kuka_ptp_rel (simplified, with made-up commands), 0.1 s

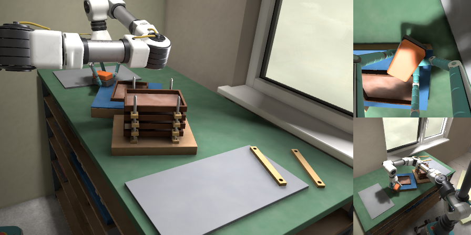R joints 86 74 -59 106 -95 115 -114, 466 -409 858, -10 -14 -98, 80 -60 0, 34, tips 0 -44 199, 7 12 194, -2 12 194. Torso joints 192. Base. Camera -739 -483 1290, 88 -17 -44, -15 -99 8

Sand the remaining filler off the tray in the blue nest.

PTP_REL {A1 -0.96, A2 2.42, A3 0.27, A4 3.19, A5 1.36, A6 -0.79, A7 1.19}
GRIP(19.8)
